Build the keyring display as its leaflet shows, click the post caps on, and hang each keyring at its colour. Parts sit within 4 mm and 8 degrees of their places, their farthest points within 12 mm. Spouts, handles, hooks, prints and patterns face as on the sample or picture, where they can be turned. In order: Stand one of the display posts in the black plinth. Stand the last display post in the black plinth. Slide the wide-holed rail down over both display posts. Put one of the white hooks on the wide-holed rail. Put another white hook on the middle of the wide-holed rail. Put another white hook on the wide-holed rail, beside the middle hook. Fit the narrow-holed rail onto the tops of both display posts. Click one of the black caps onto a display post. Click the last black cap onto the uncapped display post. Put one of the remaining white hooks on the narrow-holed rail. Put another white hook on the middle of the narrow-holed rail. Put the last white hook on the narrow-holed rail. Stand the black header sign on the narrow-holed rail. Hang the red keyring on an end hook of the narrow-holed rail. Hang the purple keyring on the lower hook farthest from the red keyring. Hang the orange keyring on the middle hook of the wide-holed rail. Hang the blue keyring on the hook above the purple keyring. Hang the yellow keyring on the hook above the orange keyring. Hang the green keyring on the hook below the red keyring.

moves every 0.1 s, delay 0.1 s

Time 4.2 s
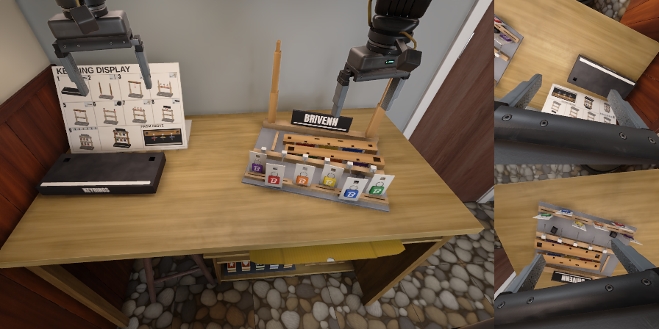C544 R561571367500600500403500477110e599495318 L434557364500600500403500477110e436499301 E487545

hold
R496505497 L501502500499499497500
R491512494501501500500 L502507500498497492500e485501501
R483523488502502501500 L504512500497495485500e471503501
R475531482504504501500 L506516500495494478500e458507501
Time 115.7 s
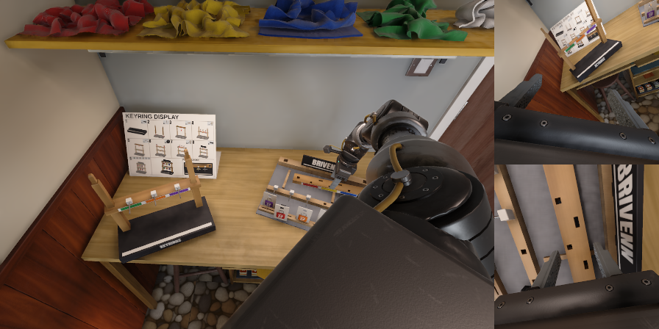C545 R588694416485599505532500595055e582582363 L424639261488530595571569487110e438626132 E455546

R497520501
R498517501
R499510501
R499504500
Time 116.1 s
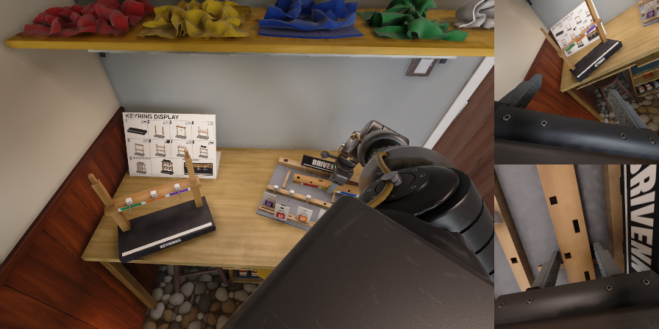C545 R587701417485599505532500595055e576593360 L424639261488530595571569487110e438626132 E455546

hold
R500500500500500500468
hold
hold
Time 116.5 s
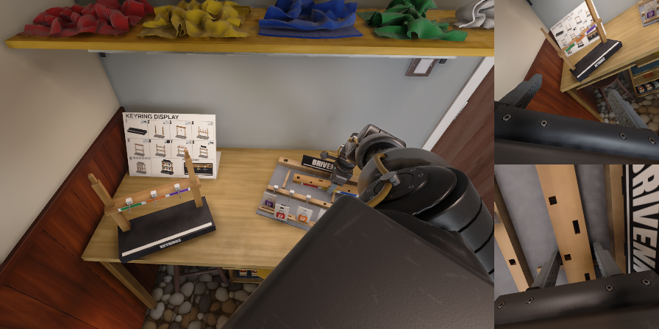C545 R587701417485599505532500595053e575595359 L424639261488530595571570487110e438626132 E455546

hold
hold
hold
R500489500
R499478500
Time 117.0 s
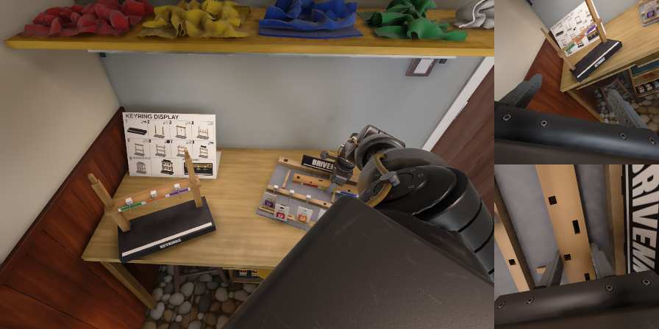C545 R587701417485599505532500595043e575596359 L424639261488530595571570487110e438626132 E455546

R496464500
R487459497500498501500
R471456494500496501500
R454455491501495501500e523454501
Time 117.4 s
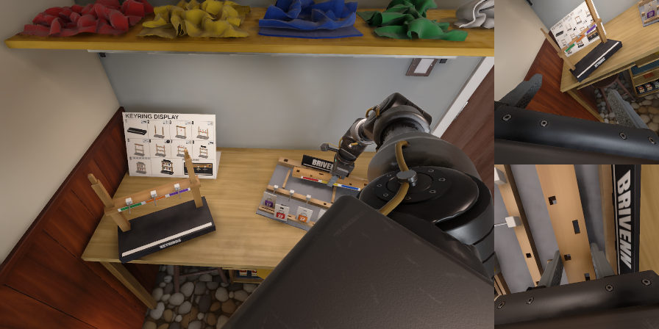C545 R584689416485599505531500595043e582578364 L424639261488530595571570487110e438626132 E455546

R441457488501494501500
R436459485501492501500
R435462482502491501500
R434464480502491501500
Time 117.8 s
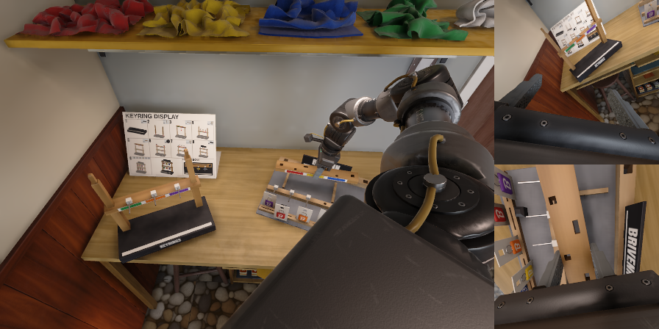C545 R563673411484599506523498597043e590563363 L424639261488530595571570487110e438626132 E455546

R435464477502491501500
R437464475502491501500
R439464472503490501500
R440464470502489501500
